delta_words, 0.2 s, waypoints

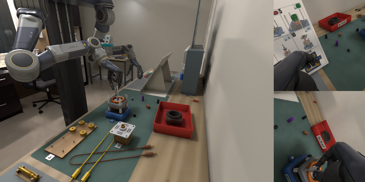R -108 261 663, 0 94 -34, 100 0 -1, 0, tips 15 37 124, 16 58 125, 7 45 63, -10 43 56, -22 42 51. L -25 299 1014, -24 91 -35, -82 0 57, 95, tips 15 8 124, 21 -101 126, 4 -102 125, -13 -102 121, -28 -100 105. Base. Camera 1202, 1 39 92, 100 -2 0

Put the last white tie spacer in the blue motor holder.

R down 28 away 1 tipaway 0 close 1t502511496i502490497m500500500r500500500l500500500 L right 0 ccw 1 open 1t500500500m500500500r500500500l500499500 B500500500
